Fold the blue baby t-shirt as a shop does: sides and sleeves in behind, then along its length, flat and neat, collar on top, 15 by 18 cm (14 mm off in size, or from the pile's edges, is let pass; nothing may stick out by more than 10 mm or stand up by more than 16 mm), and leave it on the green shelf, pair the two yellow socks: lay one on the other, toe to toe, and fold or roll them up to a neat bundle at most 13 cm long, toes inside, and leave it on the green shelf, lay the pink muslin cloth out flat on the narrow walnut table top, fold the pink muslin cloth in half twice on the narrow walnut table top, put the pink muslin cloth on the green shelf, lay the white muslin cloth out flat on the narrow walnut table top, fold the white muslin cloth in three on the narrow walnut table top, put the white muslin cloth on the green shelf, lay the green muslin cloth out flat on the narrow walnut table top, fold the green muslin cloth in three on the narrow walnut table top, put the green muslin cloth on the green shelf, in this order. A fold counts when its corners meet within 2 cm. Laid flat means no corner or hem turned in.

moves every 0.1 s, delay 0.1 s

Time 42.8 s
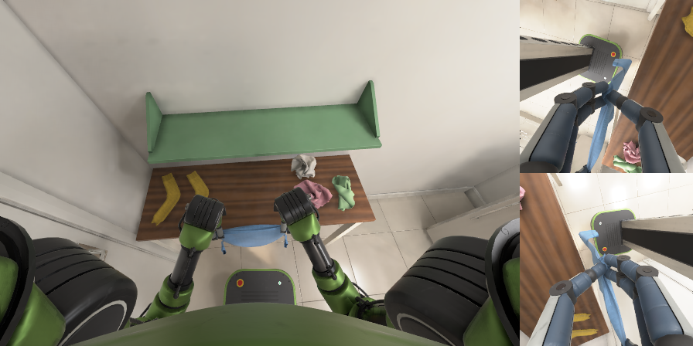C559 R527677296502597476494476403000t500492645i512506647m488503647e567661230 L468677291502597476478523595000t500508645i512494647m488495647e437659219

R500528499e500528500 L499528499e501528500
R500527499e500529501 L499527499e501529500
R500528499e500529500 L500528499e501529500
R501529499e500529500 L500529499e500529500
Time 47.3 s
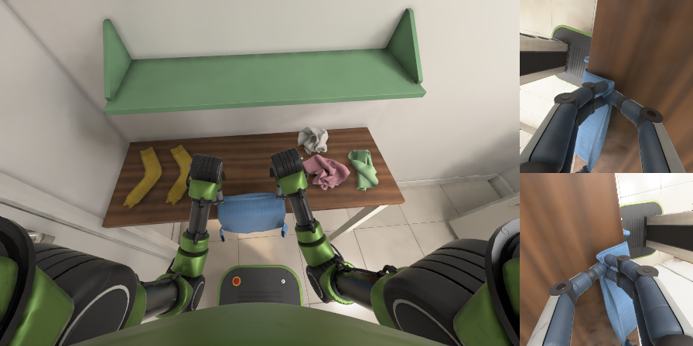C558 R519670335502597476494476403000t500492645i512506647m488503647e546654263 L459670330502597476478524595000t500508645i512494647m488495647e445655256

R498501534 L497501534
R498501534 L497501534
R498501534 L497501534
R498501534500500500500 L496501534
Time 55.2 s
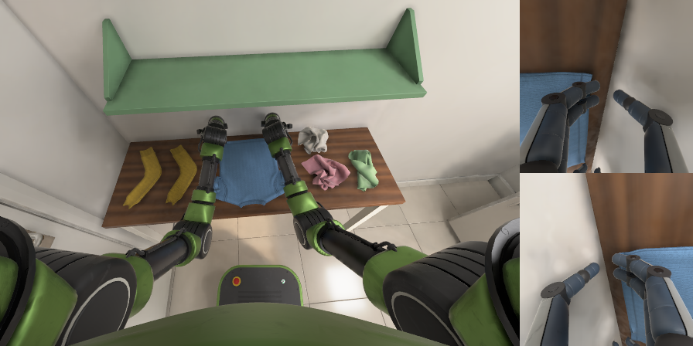C559 R512670413497588547499547412018t500482646i512517646m488517646e541643290 L455670409496588547484453587019t500519645i512483647m488483647e450648283

R501488499 L501488499
R501491499 L501491499
hold
R500497499
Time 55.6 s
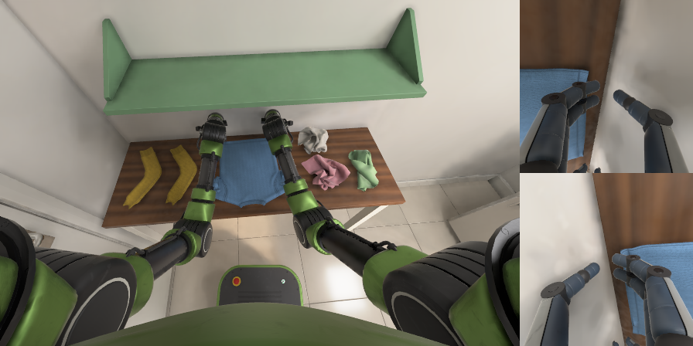C559 R512666414497588547499547412018t500482646i512517646m488517646e541642291 L456666409496588547484453587019t500519645i512483647m488483647e450647284

hold
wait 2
R501498496499500500500t500496500i500505500m500504500 L500498496t500504500i500496500m500495500
R501498492t500495500i500506500m500506500 L501497492499500500500t500505500i500495500
R502496485497500500500t500495500m500505500 L502496486497500500500m500495500
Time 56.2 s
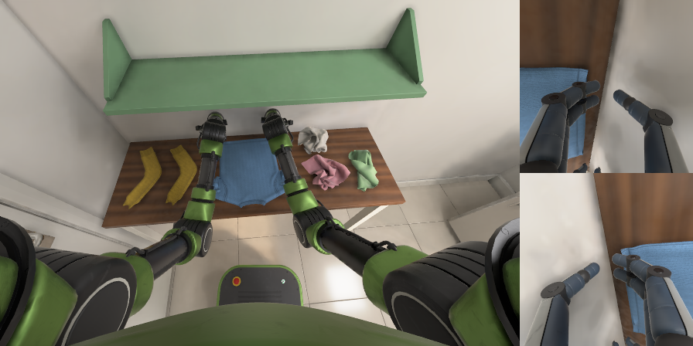C559 R512666413497588547499547412021t500480646i512518646m488518646e541643291 L456666408496588547484453587022t500520645i512481647m488481647e450647284

R502496479496500500500 L504495480496500500500
R503494472494499500500 L505494472494500500500
R503494466492499499500 L506494465493501500500
R503494459491499499500 L507493459491501499500
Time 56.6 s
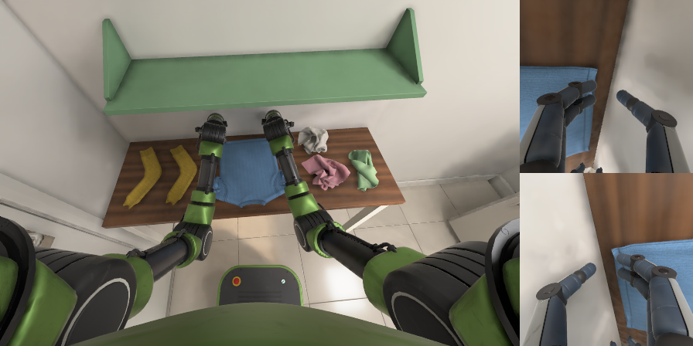C559 R513665407496590543499543410029t500476646i512522646m488522646e542645287 L457665402496590543484457589029t500523645i512478647m488478647e451649280

R503494454490499499500 L508494454490501499500
R503495450489499499500 L508495451489501499500
R503496450489499499500 L509496450489501500500
R503497449488499499500 L508497450488501500500
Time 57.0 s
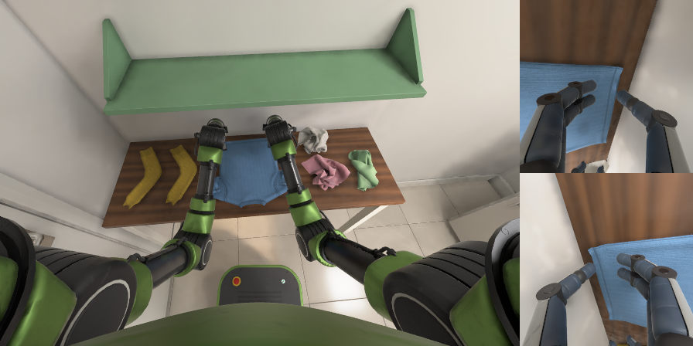C559 R514663392497594533501533406029t500476646i512522646m488522646e543648280 L459663388498594533485467593029t500523645i512478647m488477647e451651274

R503499449488499498500 L508499450488501500500
R502500450488499498500 L508501450488501499500
R502502449488499498500 L508503450488501499500
R501504450488499499500 L507504450488501499500
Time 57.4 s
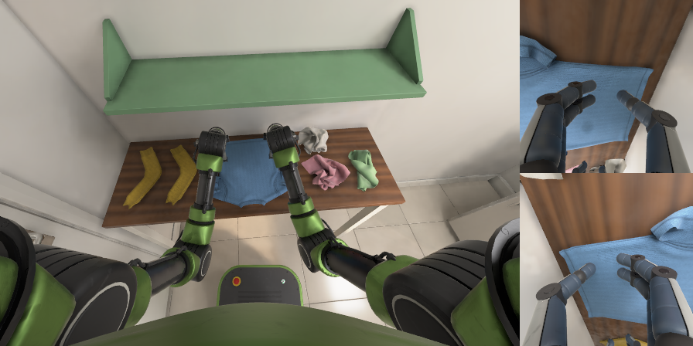C558 R515663376498598521502521402029t500476646i512522646m488522646e544651274 L462663372498598521486479597029t500523645i512478647m488477647e450653267

R501506450489499499500 L507505451488501499500
R501508453489499499500 L507507453489502499500
R501508456490499499500 L506508457490502499500
R501508462491499499500 L505508463491501500500
